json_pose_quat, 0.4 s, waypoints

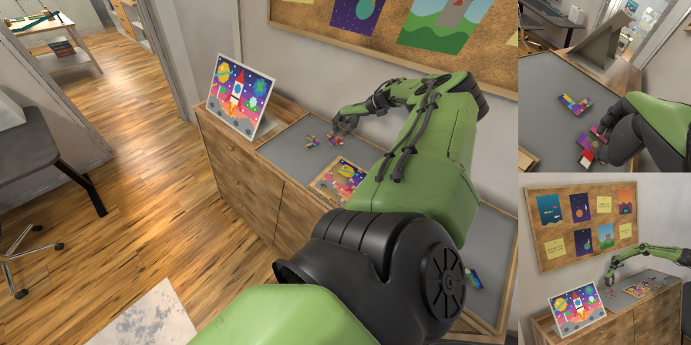R 357 -690 64, -1 8 -100, 99 13 0, 18, tips 15 30 125, 24 63 126, 6 63 125, -10 40 66. Base. Head -40 52. Camera 108 -49 567, 47 -39 -79, -64 -77 0
{"arm": {"position": [0.357, -0.690, 0.064], "rotation": [0.031, -0.660, -0.750, -0.026], "gripper": 0.018, "thumb": [0.015, 0.030, 0.125], "index": [0.024, 0.063, 0.126], "middle": [0.006, 0.063, 0.125], "ring": [-0.010, 0.040, 0.066]}, "base": [0.000, 0.000, 0.000], "head": [-0.696, 0.908]}

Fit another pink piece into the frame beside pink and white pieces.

{"arm": {"position": [0.362, -0.689, 0.045], "rotation": [0.012, -0.659, -0.752, -0.009]}}
